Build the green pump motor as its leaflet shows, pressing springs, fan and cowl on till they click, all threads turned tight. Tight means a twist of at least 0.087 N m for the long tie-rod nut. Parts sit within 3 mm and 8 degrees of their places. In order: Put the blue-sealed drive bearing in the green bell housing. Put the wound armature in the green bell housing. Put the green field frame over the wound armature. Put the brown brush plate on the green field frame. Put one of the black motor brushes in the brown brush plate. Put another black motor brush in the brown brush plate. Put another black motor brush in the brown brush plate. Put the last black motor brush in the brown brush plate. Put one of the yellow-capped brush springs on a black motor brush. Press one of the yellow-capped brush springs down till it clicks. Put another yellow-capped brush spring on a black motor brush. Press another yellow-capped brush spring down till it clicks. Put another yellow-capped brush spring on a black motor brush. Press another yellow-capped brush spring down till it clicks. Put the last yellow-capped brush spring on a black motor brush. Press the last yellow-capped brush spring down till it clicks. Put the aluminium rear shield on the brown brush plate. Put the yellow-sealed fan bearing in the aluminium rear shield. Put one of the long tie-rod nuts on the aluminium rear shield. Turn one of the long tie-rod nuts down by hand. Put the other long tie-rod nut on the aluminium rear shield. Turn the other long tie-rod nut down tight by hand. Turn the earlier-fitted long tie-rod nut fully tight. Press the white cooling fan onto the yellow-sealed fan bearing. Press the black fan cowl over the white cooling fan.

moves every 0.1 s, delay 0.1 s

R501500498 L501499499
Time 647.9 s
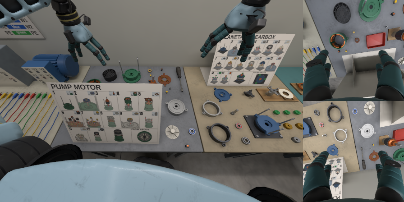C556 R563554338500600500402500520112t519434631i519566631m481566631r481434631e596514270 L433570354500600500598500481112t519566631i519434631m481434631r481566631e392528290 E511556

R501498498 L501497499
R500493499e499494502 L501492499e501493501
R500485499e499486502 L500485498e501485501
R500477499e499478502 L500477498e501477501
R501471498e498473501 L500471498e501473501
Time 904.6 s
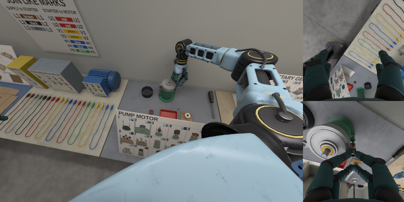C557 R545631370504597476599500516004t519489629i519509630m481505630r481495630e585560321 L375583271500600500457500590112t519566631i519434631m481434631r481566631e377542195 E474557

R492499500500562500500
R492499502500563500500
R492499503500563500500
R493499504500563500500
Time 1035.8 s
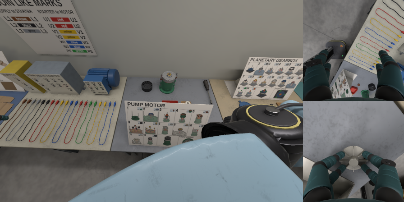C557 R588667289500600499557500418038t518473630i519527631m481527631r481473631e618544272 L375583271500600500457500590112t519566631i519434631m481434631r481566631e377542196 E474557

R504470516
R507468530
R507467544500501500500e497484497
R504466553
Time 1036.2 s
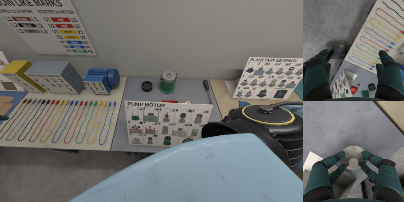C557 R590657296500600499557500418038t518473630i519527631m481527631r481473631e618537269 L375583271500600500457500590112t519566631i519434631m481434631r481566631e377542196 E474557

R498466557501502500500
R492466558501502500500
R485467556501503500500
R479467554500503500500
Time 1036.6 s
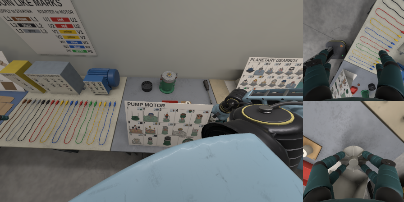C557 R589646315500600500555500416038t518473630i519527631m481527631r481473631e617535269 L375583271500600500457500590112t519566631i519434631m481434631r481566631e377542196 E474557

R472468551500503500500e500519522
R466469548
R460470544501503500500
R456471540501503500500
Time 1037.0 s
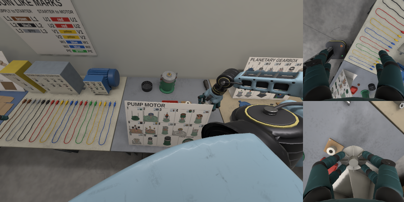C557 R580635332500600499552499415038t518473630i519527631m481527631r481473631e617540277 L375583271500600500457500590112t519566631i519434631m481434631r481566631e377542196 E474557

R452473536501503501500t500513497i500479494m500479494r500521494
R448475533500503501500t500509498i500484496m500484496r500516496
R445477529500503500500t501510498i500483495m500483495r500517495
R442478525500503500500t501509498i500484496m500484496r500515496
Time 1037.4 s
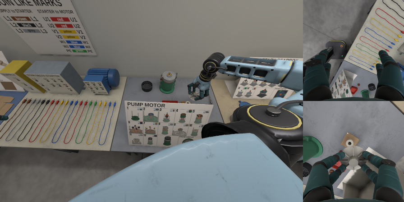C557 R563626345500600499549499413038t518473630i519527631m481527631r481473631e614547290 L375583271500600500457500590112t519566631i519434631m481434631r481566631e377542196 E474557

R440480521t501511498i500481495m500481495r500518495
R439482519501502501500t500513497i500479494m500479494r500521494
R438484516t500515496i499476492m499476492r499523492
R437485514t500510498i499484496m499484496r499515496e458513541
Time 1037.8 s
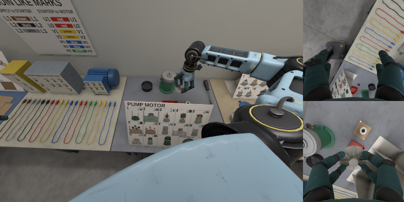C557 R543619353500600499546499411038t518473630i519527631m481527631r481473631e605555305 L375583271500600500457500590112t519566631i519434631m481434631r481566631e378542196 E474557

R437488511e454510539
R439490509i499484496m499484496
R449493507t501510498
R462496504t501511497i499481494m499481494r499518495
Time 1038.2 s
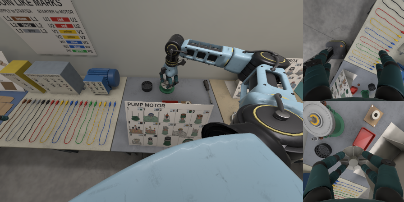C557 R521615357500600499546499411038t518473631i519527631m481527631r481473631e590559318 L375583271500600500457500590112t519566631i519434631m481434631r481566631e378542195 E474557

R478498502t501513496i499479493m499479493r499520493
R491499500t501510498i499484496m499484496r499515496
Ri499484496m499484496r499515496
Ri499484496m499484496r499516496
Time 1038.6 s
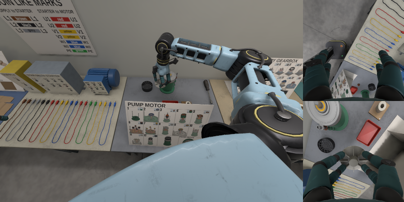C557 R514615358500600500546500411038t518473630i519527631m481527631r481473631e582560323 L376583271500600500457500590112t519566631i519434631m481434631r481566631e378542195 E474557

Ri499484496m499484496r499516496
hold
B502497500
B509488500
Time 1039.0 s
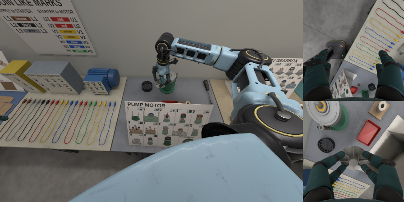C557 R513615358500600500546500411039t519473631i519528631m481527631r481473631e582561323 L376583271500600500457500590112t519566631i519434631m481434631r481566631e378542195 E474557

B518475500
B526464501
B531456501
B534453500
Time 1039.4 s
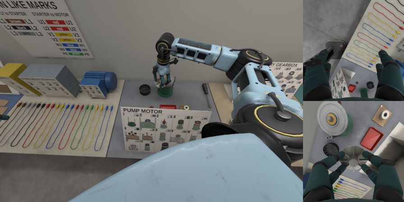C557 R514615360500600500546500411039t519473631i519528631m481527631r481473631e582561323 L376583272500600500457500590112t519566631i519434631m481434631r481566631e378542196 E474557

B533454500
B529460500
B521469501
Ri499483495m499484495r499516496 B513482500
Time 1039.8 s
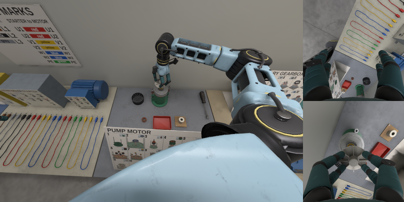C558 R513615358499600499546500411039t519473631i519528631m481527631r481473631e580560319 L375583270500600499457501590112t519566631i519434631m481434631r481566631e376542191 E474557

hold
hold
hold
hold
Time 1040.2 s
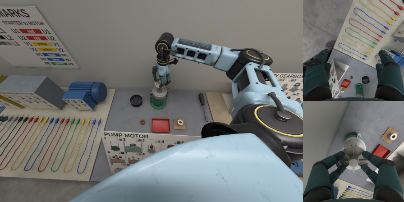C557 R513614358500600500546500411039t519473631i519527631m481527631r481473631e582560323 L375583270500600500457500590112t519566631i519434631m481434631r481566631e378543195 E474557

hold
hold
hold
hold
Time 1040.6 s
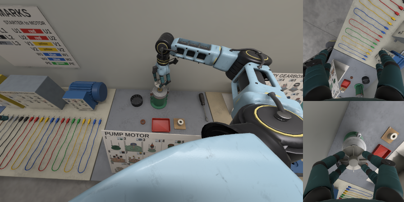C557 R513615358500600500546500411039t519473631i519527631m481527631r481473631e582561323 L375583271500600499457501590112t519566631i519434631m481434631r481566631e378542195 E474557

hold
hold
hold
hold
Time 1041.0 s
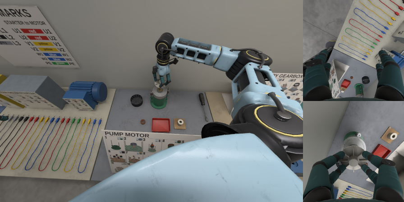C557 R514615359500600500546500411039t519473631i519527631m481527631r481473631e582561323 L376583271500600500457500590112t519566631i519434631m481434631r481566631e378542196 E474557

R504506502
R506512502
R504517500
R498516498
